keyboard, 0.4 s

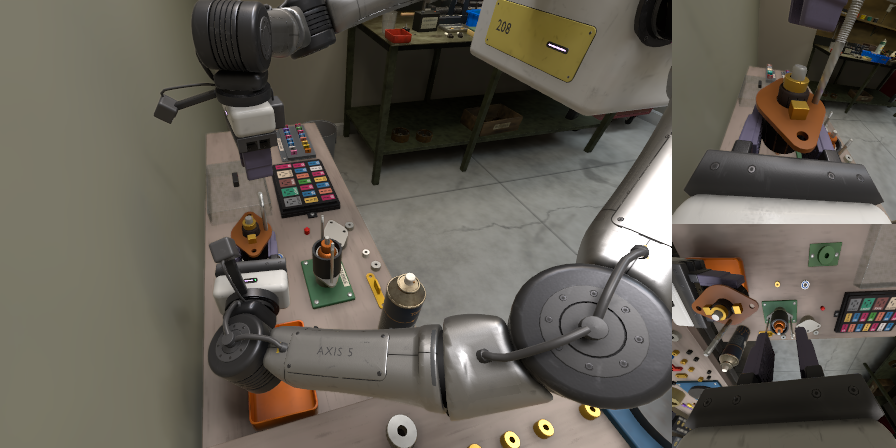R -116 279 426, 0 100 0, -40 0 91, 29. L -117 378 345, -15 0 99, 99 0 15, 43. Base. Camera 591, 2 69 73, 100 -3 0

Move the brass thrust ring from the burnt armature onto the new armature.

R> d1 r54 s63 e3 L> x10
